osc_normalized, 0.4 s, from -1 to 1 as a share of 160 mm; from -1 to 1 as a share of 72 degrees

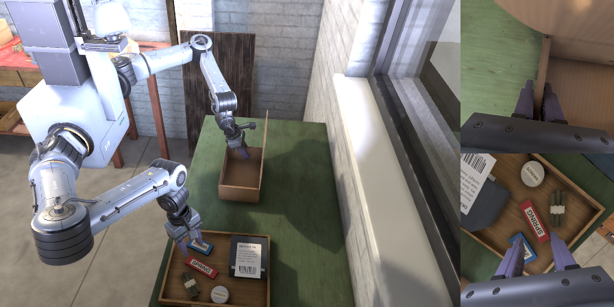R 401 -298 115, 19 -10 -98, -66 -75 -5, 44. L 530 233 37, 43 9 -90, -3 -99 -11, 17. Base. Camera 586 -842 1000, -9 74 -67, 99 11 0

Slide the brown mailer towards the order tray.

[-0.086, -0.261, -0.270, 0.004, 0.045, -0.121, 0.06, -0.015, -0.445, 0.001, 0.000, 0.000, 0.000, 0.68, 0.000, 0.000, 0.000]
